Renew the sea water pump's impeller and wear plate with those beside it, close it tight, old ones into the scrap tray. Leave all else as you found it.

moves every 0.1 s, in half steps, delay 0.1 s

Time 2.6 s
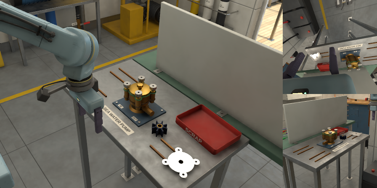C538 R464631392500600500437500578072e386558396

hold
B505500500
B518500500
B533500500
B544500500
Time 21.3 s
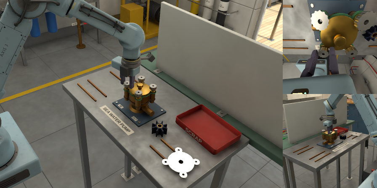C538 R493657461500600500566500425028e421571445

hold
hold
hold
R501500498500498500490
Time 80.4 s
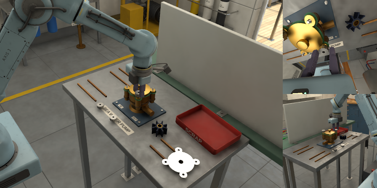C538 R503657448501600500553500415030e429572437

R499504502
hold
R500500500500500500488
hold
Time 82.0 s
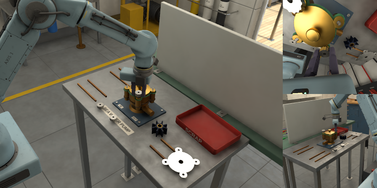C538 R504657450500600500600500497025e432573431

R496500512498388499500
R495500511500390500500
R491500509500390500500
R490500506500390500500
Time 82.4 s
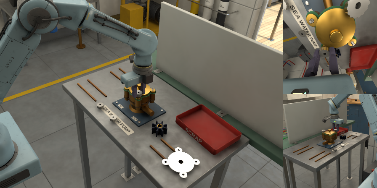C538 R503657453500600500568500573025e434573426

R488500505500388500500
R487498503500388500500
R488498501500388500500
R487498498498390499500e505498469
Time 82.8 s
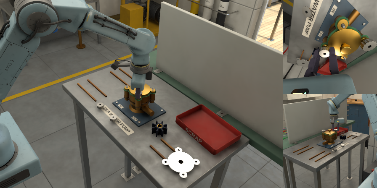C538 R501657454500600500489500599025e434573421

R489498495498390499500
R490498493500392500500
R493498492500396500500
R494498490498392499500
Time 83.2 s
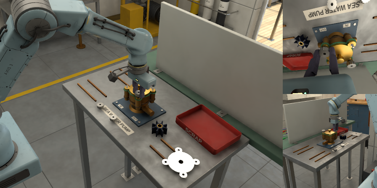C538 R499657452500600500420500559025e435573414

R496498489498394499500
R499498488500392500500
R501498489500394500500
R503498490500396500500e510510467
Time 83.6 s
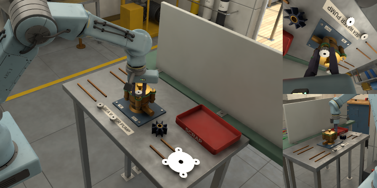C538 R498657450500600500401500483025e436573409

R505498489500396500500e513514466
R506498492500400500500e513514471
R508498493500400500500e516514472
R509498496500410500500
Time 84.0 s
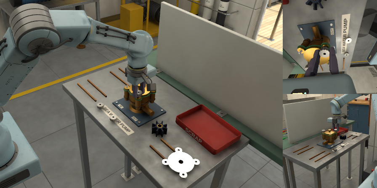C538 R500657448500600499450500414025e439577402

R505498498500446500500
R503498499500482500510
R500498500500498500509
hold
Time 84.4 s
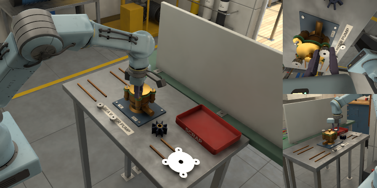C538 R500657447500600499464500407034e440577400

hold
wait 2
R493502501502542501500
R487502503502586501500
R488500505500600500500
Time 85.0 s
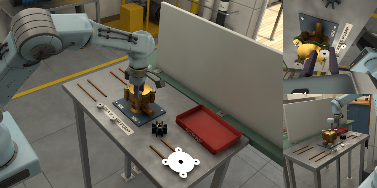C538 R499657448500600500444500417034e439576402

R491500509500600500500
R492500512500602500500
R495500513500602500500
R500500513500602500500e494496526
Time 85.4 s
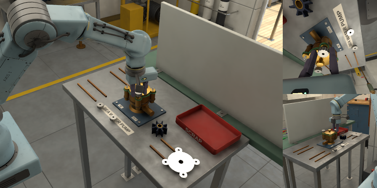C538 R497657450500600500402500481034e435573409

R503500513500602500500e496498525
R504500513500606500500e496498529
R506500514500606500500e497498532
R510500512500608500500e500500531
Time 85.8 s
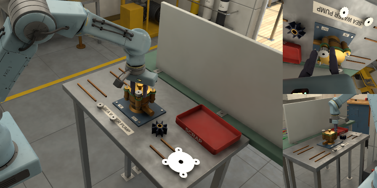C538 R498657453500600500417500556034e434572415

R513500509500608500500
R514500507500610500500
R514500503500610500500
R516500499500610500500
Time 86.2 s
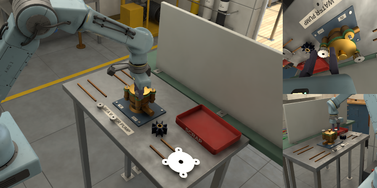C538 R501657455501600500486500599034e434573422

R515500497500610500500
R513500496500612500500
R511500492502612501500e501504516
R511500488502610501500
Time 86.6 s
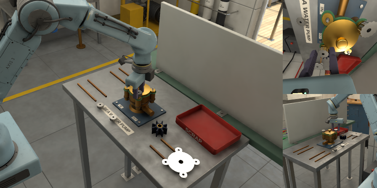C538 R504657454500600500573500568034e434573427

R508500484500610500500
R505500487500610500500
R501500485500612500500
R499500484500610500500
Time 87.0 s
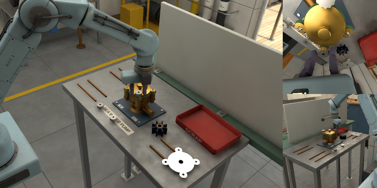C538 R505657451500600500600500501034e433573432

R494500486500610500496
R489500490500610500500e486494518
R488500494500602500487e486494515
R490500497500566500500
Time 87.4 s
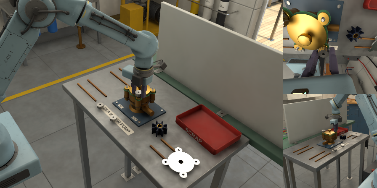C538 R504657448500600500567500426028e430573436

R498500499
hold
R502500501500492500500
R503500504500452500490
